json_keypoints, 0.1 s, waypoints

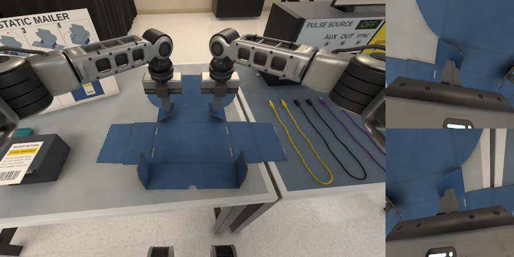R 541 -89 47, -1 0 -100, -1 -100 0, 0. L 542 80 47, 0 0 -100, -1 -100 0, 0. Base. Head -1 50. Camera 117 -1 435, 65 -1 -76, -2 -100 0
{"right": {"points": [542.1, -88.9, 166.7, 541.4, -79.2, 46.6, 541.3, -99.2, 46.7]}, "left": {"points": [542.2, 79.5, 166.9, 542.0, 69.7, 46.8, 542.2, 89.7, 46.9]}, "base": [0.0, 0.0, 0.000], "head": [-0.017, 0.869]}

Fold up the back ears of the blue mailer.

{"right": {"points": [541.1, -79.5, 142.7, 541.6, -69.2, 22.7, 541.5, -89.2, 22.6]}, "left": {"points": [541.8, 69.7, 140.9, 541.9, 59.7, 20.9, 542.0, 79.7, 20.9]}, "head": [-0.030, 0.859]}
